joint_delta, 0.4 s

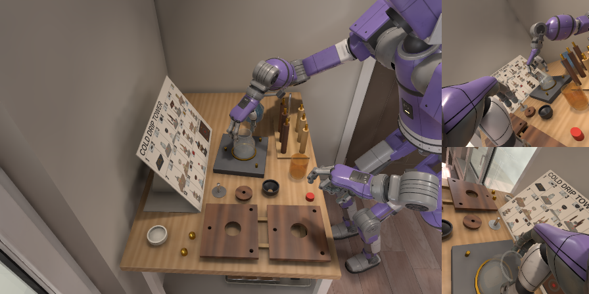R joints 77 31 -38 104 40 -85 23, 581 -117 117, 0 0 -100, 94 35 -1, 55, tips 16 11 125, 24 81 125, 7 80 125, -10 43 56. L joints 28 50 17 124 90 -63 -28, 453 232 174, 29 -34 -89, -60 66 -45, 74, tips 15 -2 124, 24 -90 125, 6 -91 125, -10 -40 66. Torso joints 363. Base. Camera 817 683 827, -13 -72 -68, -97 23 -5

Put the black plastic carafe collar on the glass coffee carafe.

R526499510508519476499515t499493500i499508500m500509500r500498508 L735454196492234433742497t500498500i500501500m500502500r500500501 B500500500
